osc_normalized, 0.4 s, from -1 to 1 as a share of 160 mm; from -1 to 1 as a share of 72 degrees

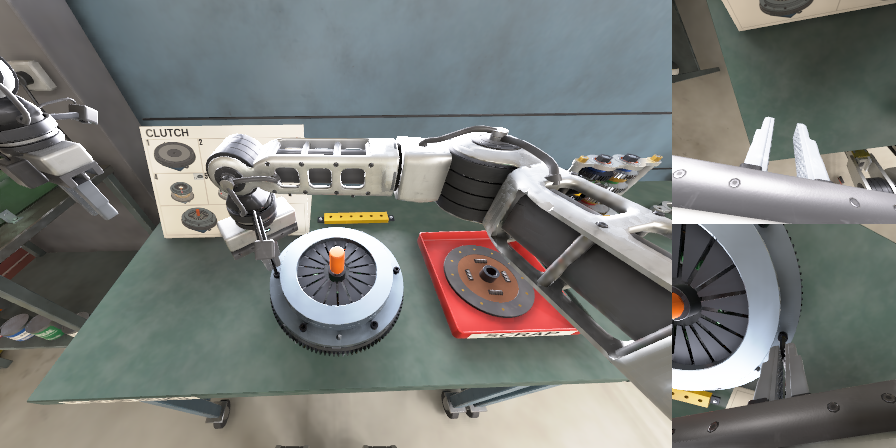R 376 125 138, 0 1 -100, -59 81 0, 5. L 420 419 233, 0 0 -100, -34 -94 1, 24. Base. Head 0 45. Camera 121 0 495, 71 0 -71, 0 -100 0

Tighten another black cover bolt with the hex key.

[0.006, -0.027, -0.002, -0.005, -0.001, -0.567, 1.00, 0.000, 0.000, 0.000, 0.000, 0.000, 0.000, 0.57, 0.000, 0.000, 0.000, 0.000, 0.000]
